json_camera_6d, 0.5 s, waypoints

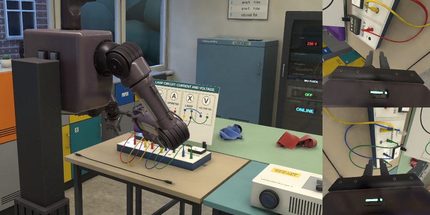R 7 163 1764, 43 70 57, 44 -71 55, 19. L -215 121 1919, 11 67 73, -26 73 -63, 19. Base. Camera 1546, 2 -97 -23
{"right": {"position": [0.007, 0.163, 1.764], "rotation": [-0.790, -0.016, 0.612, 0.439, -0.712, 0.548], "gripper": 0.019}, "left": {"position": [-0.215, 0.121, 1.919], "rotation": [0.959, 0.123, -0.257, -0.263, 0.731, -0.630], "gripper": 0.019}, "base": [0.000, 0.000, 0.000]}

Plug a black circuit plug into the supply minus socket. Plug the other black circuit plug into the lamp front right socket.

{"right": {"position": [0.011, 0.229, 1.673], "rotation": [-0.718, 0.283, 0.636, 0.547, -0.336, 0.767], "gripper": 0.023}, "left": {"position": [-0.352, 0.164, 1.913], "rotation": [0.803, 0.554, -0.218, -0.489, 0.405, -0.772], "gripper": 0.023}, "base": [0.000, 0.000, 0.000]}
